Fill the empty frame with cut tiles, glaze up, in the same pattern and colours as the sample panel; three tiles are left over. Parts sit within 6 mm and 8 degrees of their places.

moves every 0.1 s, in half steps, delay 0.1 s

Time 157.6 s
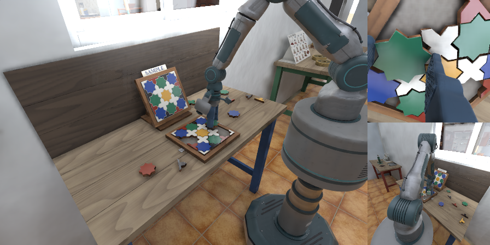C534 R526641450492598483460481410064e579496446

hold
R505502497
R507506497
R505510497500502500500
R504512498
R503510501
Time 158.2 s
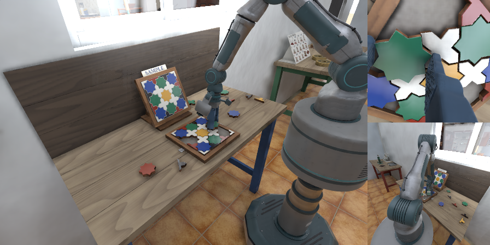C534 R527644450492598483459481411064e578498446

R502508499
R502506499
R501504497
hold
R504498498500500500510
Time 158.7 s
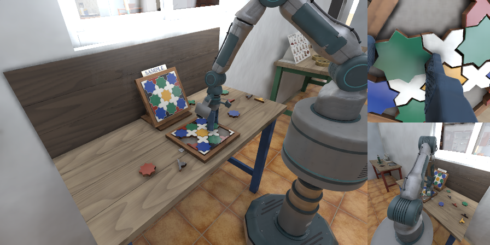C534 R527646450492598483459481411064e577499447

R504498498500500500506
hold
hold
R502496499
R502488499
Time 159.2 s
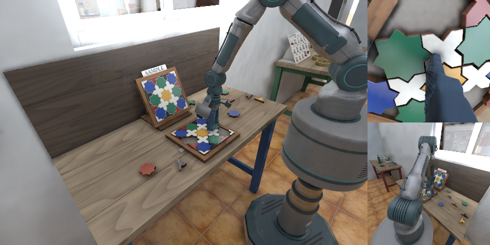C534 R527646450492598483459481411071e577499447

R504476500
R514466511
R525460526500504500506
R541464545500508500500
R556474558500510500500
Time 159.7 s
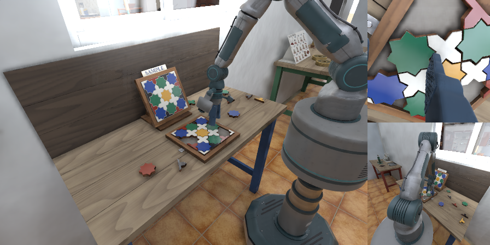C534 R531638455492598483457481412072e583493449

R568486569500512500500
R574492576500514500500
R577498579500514500500
R574500578500514500500
R569506571500512500500
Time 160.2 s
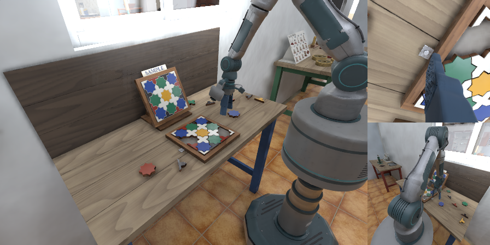C534 R550636475489598484447480418077e594489461

R562510561502510499500
R546514547501508497500
R533516533501506497500
R520516519
R513510509
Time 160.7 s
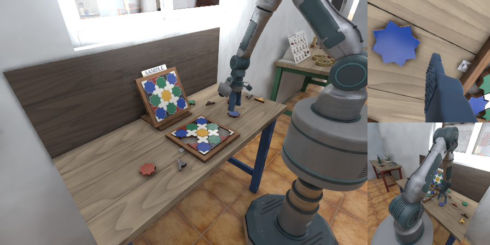C534 R560640487488598484441480421077e599491470

R508504503
hold
hold
hold
R502510499501502502500
R503522501
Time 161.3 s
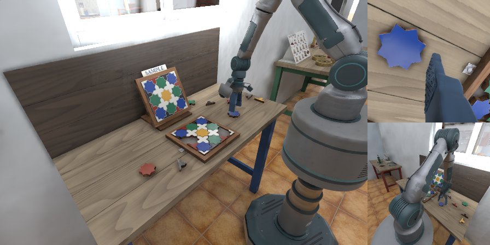C534 R561641487489598485441481421077e598492471

R503530501
R502528499
R502522499
R502512499
R502506499
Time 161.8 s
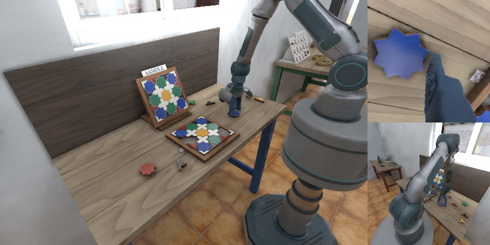C534 R561649488488598485441481422077e595497474

hold
R502498499
R502498499500500500478
hold
hold
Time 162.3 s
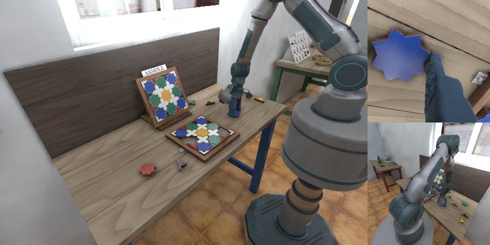C534 R561650488488598485441481422072e594498474

hold
hold
hold
R504496498
R504488498
R502476499
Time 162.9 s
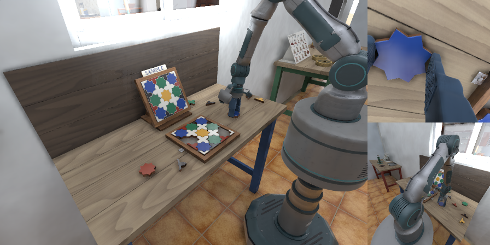C534 R561649487488598485441481422064e595497474

R499462494
R496452482500498500500
R486450460500494500500
R477454438500492500500
R469466422500490500500
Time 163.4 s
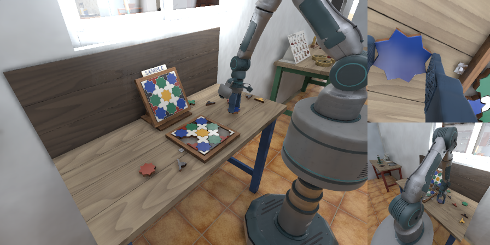C534 R558638480489598485443481420064e598489465

R464478411500488500500
R463490407500488500500
R462496405498488501500
R462498405498488501500
R463500407498488501500
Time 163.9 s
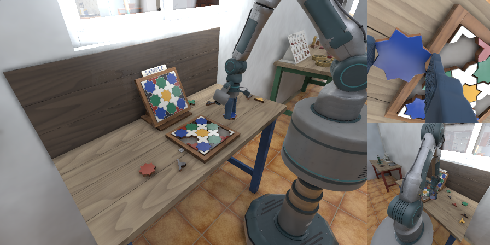C534 R548636456491598484452482414064e591487449

R466504414498490501500
R471510425498490501500
R477514442
R483516459499496503500
R492512477
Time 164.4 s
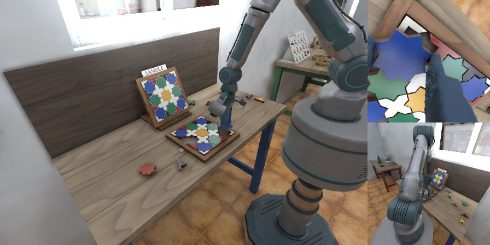C534 R540639438492598483459481411064e585490440

R498508487498498501500
R500502496
hold
hold
hold
R502502499
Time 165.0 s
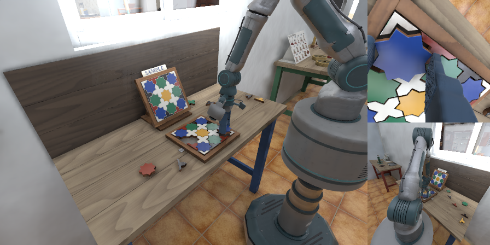C534 R540641437492598482459481411064e583491439

R501508497
R501512497
R504512498
R504512500
R503510501
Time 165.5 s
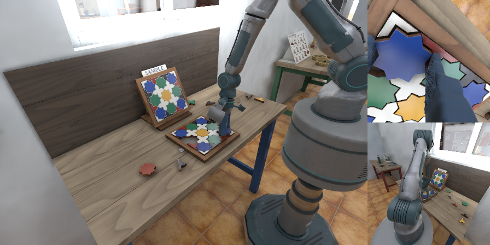C534 R540644436492598482460481411064e581493440

R502506499
R501502497
hold
R504498498500500500510
R504498498500500500506
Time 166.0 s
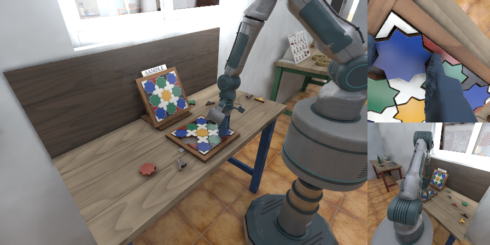C534 R539645436492598482459481411065e580494440

hold
hold
R502496499
R502488499
R504476503
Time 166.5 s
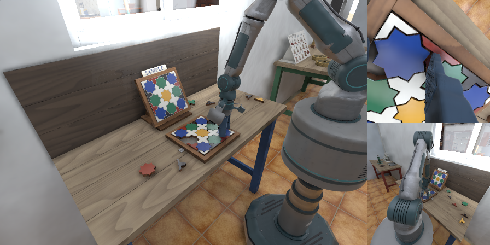C534 R539645436492598482459481411070e580494440

R512464516500506500500
R521460534500516500476
R534466557500528500500
R543476577500536500500
R548486592500542500500
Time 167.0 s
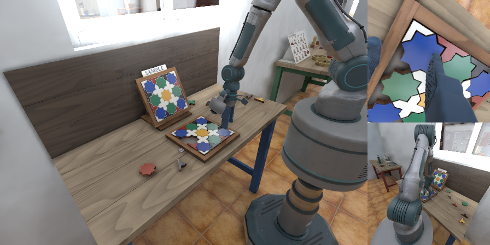C534 R545637448489598484444480420046e590487445

R554494600501546502500
R555498602501548502500
R558498603500548500500
R558500603500548500500
R556500604502548499500
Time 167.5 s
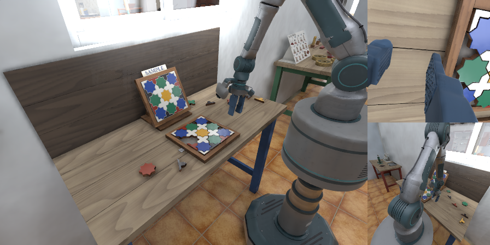C534 R559636475481598489416478451046e600485461

R556500604502548499500
R556500604502548499500
R557500606503548501500
R557500606503548501500
R557498606502550499500
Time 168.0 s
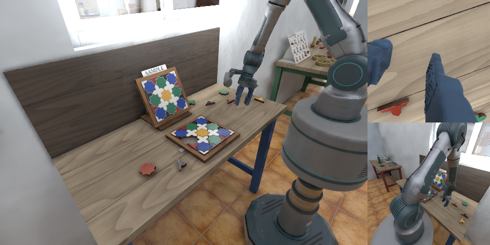C534 R573636503478597498403478491046e611486474

R556498604502550499500
R554498605503548501500
R557500606503548501500
R557500606502548499500
R554502605502548499500
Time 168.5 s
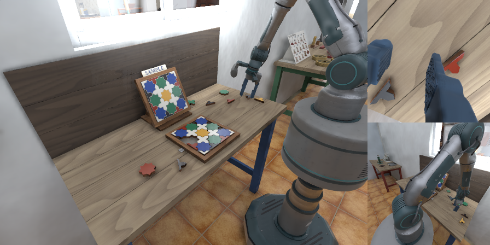C534 R587636531478597508409477534046e622490485

R550506596503544501500
R544510583503540501500
R533514564502532499500
R522516547502522499500
R512516525502512499500
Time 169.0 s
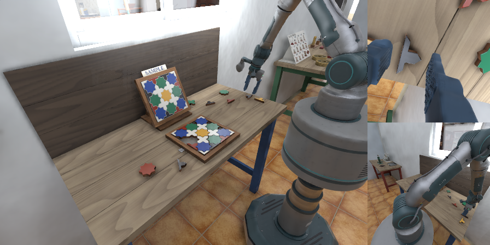C534 R597639551481597514424476561046e627496494

R508512512502506499500
hold
hold
R501498497502500499500
hold
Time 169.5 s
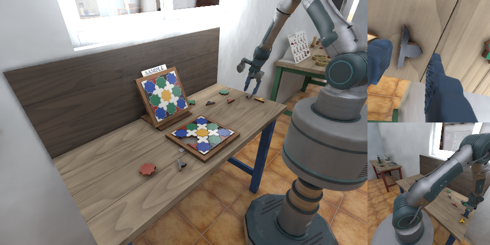C534 R598641553482597515426476563046e627498495

hold
R499496498
hold
R499504498
R499516498501500502500
R499526498
